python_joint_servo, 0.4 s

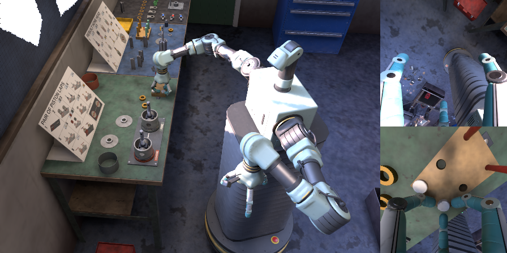R joints 49 75 -63 76 110 -90 -151, 408 -596 30, 0 0 -100, -100 6 0, 33, tips 0 -25 133, 21 12 132, -21 12 132. L joints 136 73 -99 123 -117 147 -49, 305 367 385, 0 0 -100, 72 -70 0, 142, tips 0 82 147, 71 -41 147, -71 -41 147. Torso joints 389. Base. Camera 660 926 1390, -18 -65 -73, -97 25 2
right.servo_j([0.860, 1.316, -1.105, 1.331, 1.923, -1.563, -2.629])
right.gripper.move(0.033)
right.move_thumb(0.000, -0.025, 0.133)
right.move_index(0.021, 0.012, 0.132)
right.move_middle(-0.021, 0.012, 0.132)
left.servo_j([2.381, 1.280, -1.720, 2.143, -2.048, 2.562, -0.849])
left.gripper.move(0.142)
left.move_thumb(0.000, 0.082, 0.147)
left.move_index(0.071, -0.041, 0.147)
left.move_middle(-0.071, -0.041, 0.147)
torso.move(0.389)
base.move(0.000, 0.000, 0.000)

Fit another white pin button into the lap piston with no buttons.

right.servo_j([0.849, 1.311, -1.107, 1.327, 1.913, -1.544, -2.635])
right.move_index(0.021, 0.013, 0.132)
right.move_middle(-0.021, 0.013, 0.132)
